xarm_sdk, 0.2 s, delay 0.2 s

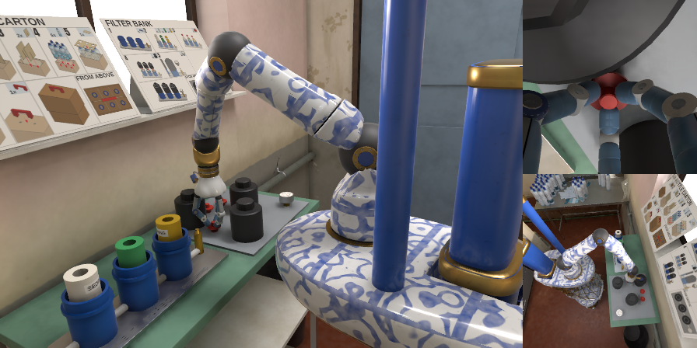R 541 8 41, 1 -1 -100, -62 -78 0, 15, tips 0 -18 146, 13 7 147, -12 6 146. Base. Camera -276 679 541, 64 -70 -32, -75 -66 -5
arm.set_servo_cartesian([541.1, 7.7, 40.6, 179.9, -0.7, -38.4])
arm.set_gripper_position(87)
arm.move_thumb(0.0, -17.8, 146.3)
arm.move_index(12.6, 6.8, 146.7)
arm.move_middle(-12.2, 6.4, 146.4)
base.move(0.0, 0.0, 0.0)

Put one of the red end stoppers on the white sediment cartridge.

arm.set_servo_cartesian([541.3, 8.0, 43.9, 180.0, -0.7, -38.4])
arm.set_gripper_position(0)
arm.move_thumb(0.0, -6.8, 140.8)
arm.move_index(-3.0, -1.8, 137.6)
arm.move_middle(2.5, -1.7, 137.3)
base.move(0.1, -0.2, 0.0)
